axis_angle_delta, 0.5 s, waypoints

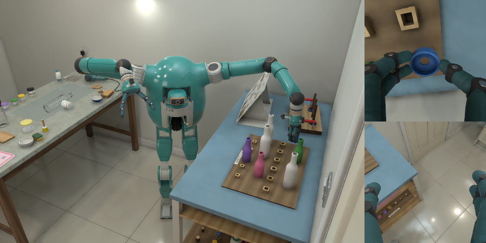R 533 -201 348, 72 27 -65, 35 -94 0, 126, tips 0 -75 146, 12 74 147, -12 74 147. L 420 633 73, 8 10 -99, -73 68 1, 36, tips 0 27 146, 12 -26 146, -12 -26 147. Base. Camera 1798 -74 1037, -86 5 -51, 7 100 -1

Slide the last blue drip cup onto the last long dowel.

right position: 0.0 0.0 0.0; thumb: 0.0 0.0 0.0; index: 0.0 0.0 0.0; middle: 0.0 0.0 0.0
left position: -13.3 10.4 8.8; rotation: 0.22 -0.15 0.96 8.5; gripper: 2.1; thumb: 0.0 -0.5 -0.1; index: 0.0 0.4 -0.1; middle: 0.0 0.6 -0.1
base: 0.0 0.0 0.0
